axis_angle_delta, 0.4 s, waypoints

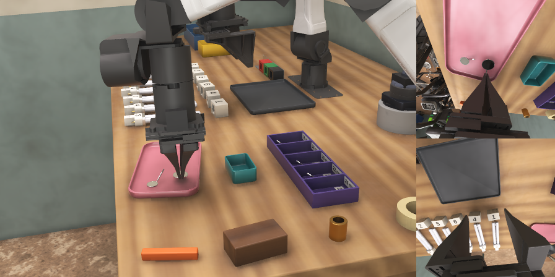R 268 -195 117, -3 0 -100, -6 100 1, 75. L 460 123 30, 1 17 -99, -100 9 0, 1. Camera 529 770 368, -16 -90 -40, -98 20 -5

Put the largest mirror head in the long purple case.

right position: 0.0 0.0 0.0; rotation: -0.82 -0.02 -0.58 0.2
left position: -3.6 1.6 4.6; rotation: -0.02 0.00 -1.00 22.0; gripper: 0.0
